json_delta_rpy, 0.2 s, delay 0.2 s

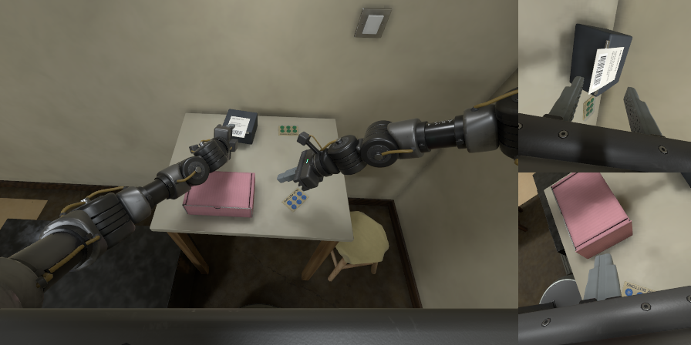R 522 -68 162, 15 69 -71, 95 -31 -10, 0. L 731 99 116, 84 -18 -51, 50 -10 86, 54. Base. Head 0 56. Camera 121 0 788, 56 0 -83, 0 -100 0

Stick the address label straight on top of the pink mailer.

{"left": {"position": {"x": 16.4, "y": -3.9, "z": -9.4}}}
